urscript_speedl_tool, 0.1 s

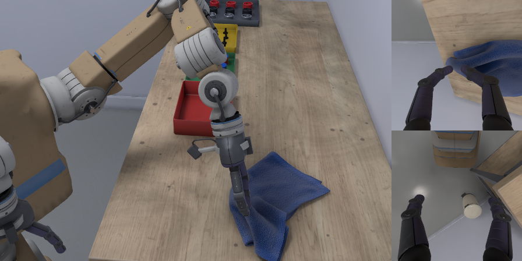R -301 635 487, 0 100 0, 78 0 63, 126, tips 0 -74 146, 0 74 147. L 96 624 625, 23 90 -38, 19 34 92, 15, tips 0 16 146, 0 -15 147. Camera 1603, 0 58 81, 100 0 0

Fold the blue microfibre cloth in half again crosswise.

speedl(in_tool([0.000, 0.000, 0.000, 0.00, 0.00, 0.00]), a=5) # right
rq_move(0) # right
set_thumb([0.000, 0.000, 0.000]) # right
set_index([0.000, 0.000, 0.000]) # right
speedl(in_tool([0.047, 0.002, 0.036, -0.05, -0.12, -0.60]), a=5) # left
rq_move(246) # left
set_thumb([0.000, -0.016, 0.000]) # left
set_index([0.000, 0.017, 0.000]) # left
